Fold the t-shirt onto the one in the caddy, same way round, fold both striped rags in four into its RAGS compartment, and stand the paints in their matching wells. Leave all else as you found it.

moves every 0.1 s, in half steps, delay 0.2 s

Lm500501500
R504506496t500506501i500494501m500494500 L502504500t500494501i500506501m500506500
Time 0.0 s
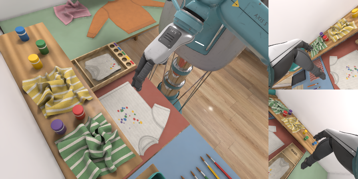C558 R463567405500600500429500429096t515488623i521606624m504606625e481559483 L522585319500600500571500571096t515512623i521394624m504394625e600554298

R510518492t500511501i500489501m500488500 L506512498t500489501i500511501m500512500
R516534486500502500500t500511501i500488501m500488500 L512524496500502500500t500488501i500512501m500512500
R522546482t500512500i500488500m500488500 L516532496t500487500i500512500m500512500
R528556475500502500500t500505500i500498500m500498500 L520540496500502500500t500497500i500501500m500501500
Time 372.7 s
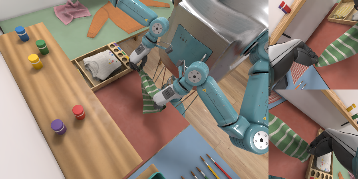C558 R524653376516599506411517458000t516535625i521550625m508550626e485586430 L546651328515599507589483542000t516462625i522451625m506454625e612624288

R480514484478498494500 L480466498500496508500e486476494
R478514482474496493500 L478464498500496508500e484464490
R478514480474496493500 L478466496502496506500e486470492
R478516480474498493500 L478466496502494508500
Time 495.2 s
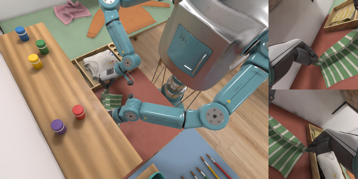C558 R487689371496600500400496497000t516541625i522550626m506550626e487607430 L488689319496600500600504503000t514460625i522449626m505449626e583625306

R538530501499504470500 L532530501499504470500
R534534501501502470500 L528532501499504470500
R528534499499502470500 L522534498499502472500
R520530500499502472500 L516532498499502474500
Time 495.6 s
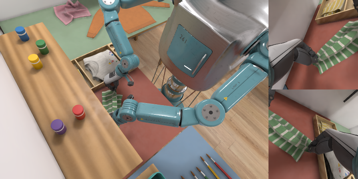C558 R496695371518598500402518500000t516541625i522550626m506550626e487609431 L496695319519598500598481500000t514459625i522448626m505449626e580624308

R514526500500502476500 L512526500500502476500
R510520500500502482500 L508520502500500480500
R506514500500500488500 L506514502500500486500
R502508500500500494500
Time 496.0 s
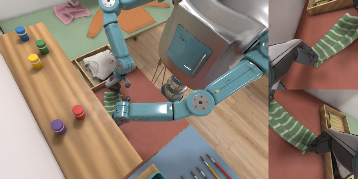C558 R501701371537593499407537501000t516541625i522550626m506550626e487613433 L500701319537593500593463499000t514459624i522448626m505449626e573624317

L500502500500500498500
L500500498
hold
hold
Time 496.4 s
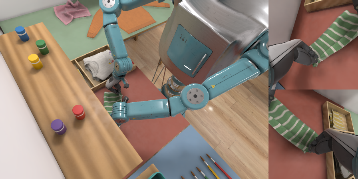C558 R501703371540591499409540501000t516541625i522550626m507550626e488614434 L501703320541591500591459499000t513459624i522448626m505449626e570624323

hold
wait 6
R498506500 L498506500
R496510500 L496510500500500502500
R496512502e502500494 L494512500
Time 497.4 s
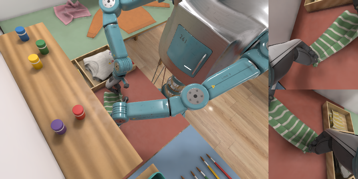C558 R501703371540592499408540501000t516541625i522550626m507550626e488614434 L501703319541591500591459499000t513459624i522448626m505449626e570624323

R496514502 L494512500
R494514500500500502500 L496514500500502502500
R496512500 L498514500e481494546
R498506500 L500508498498500502500
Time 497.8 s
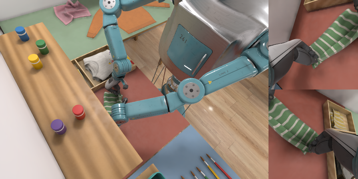C558 R500706371540592499408540501000t516541625i522550626m507550626e488614433 L499705319540592500592460499000t513459624i522448626m505449626e567623329

Le494496516
hold
hold
hold
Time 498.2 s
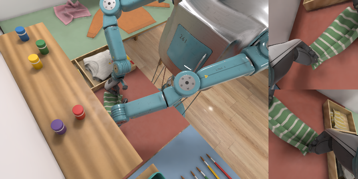C558 R500707371539592499408539501000t516541625i522550626m507550626e488615433 L499707319539592499592461499000t513459624i522448626m505449626e564622335

hold
hold
Rt502527488i497482492m498491495 Lt505474488i498517492m500508495
Rt501511494i498496497m498501497 L500500500t503490495i499504497m499498498
Rt500492499i499511500m498513499 Lt502508500i500488501m499490499
